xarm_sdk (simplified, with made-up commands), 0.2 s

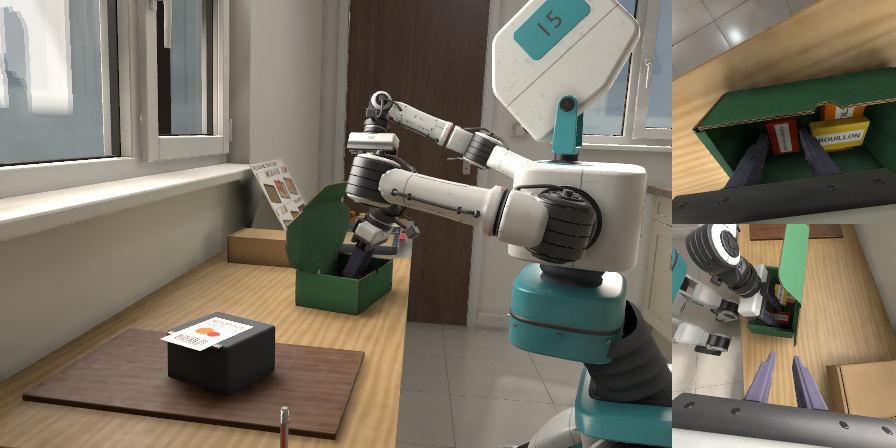R 575 -202 998, -3 41 -91, 100 5 -1, 30. L 533 -39 801, 41 2 -91, -6 100 0, 55. Base. Camera -40 1168 1163, 45 -88 -16, -89 -46 3
right.set_servo_cartesian([574.6, -202.2, 998.4, -179.3, -24.1, 92.8])
right.set_gripper_position(199)
left.set_servo_cartesian([532.7, -38.6, 800.8, 179.9, 24.3, -176.8])
left.set_gripper_position(363)
base.move(0.0, 0.0, 0.0)

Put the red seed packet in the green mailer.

right.set_servo_cartesian([574.6, -202.1, 998.3, -179.3, -24.1, 92.8])
left.set_servo_cartesian([532.7, -38.4, 801.1, 179.9, 24.2, -176.8])
left.set_gripper_position(383)
base.move(-0.1, 0.0, 0.0)
